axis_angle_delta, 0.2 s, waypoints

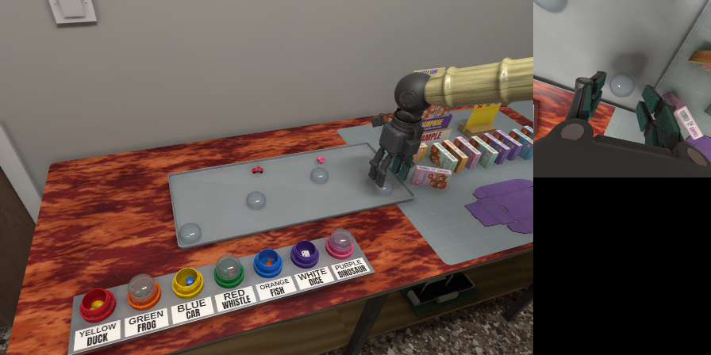R 767 -412 65, 0 -1 -100, 4 -100 1, 61. Camera 238 147 647, 70 -29 -66, -35 -94 3

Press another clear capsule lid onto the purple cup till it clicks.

position: 0.0 -0.1 -2.4
